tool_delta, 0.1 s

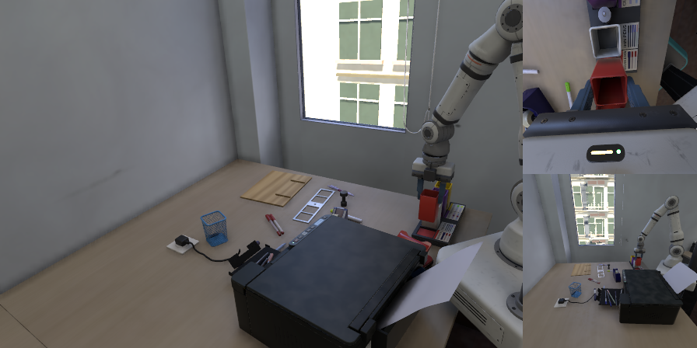R 475 632 1064, 0 100 1, 81 0 -59, 50. Base. Camera 785, -4 43 90, 100 9 0

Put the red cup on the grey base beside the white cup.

R500500527500500500496 B500500500
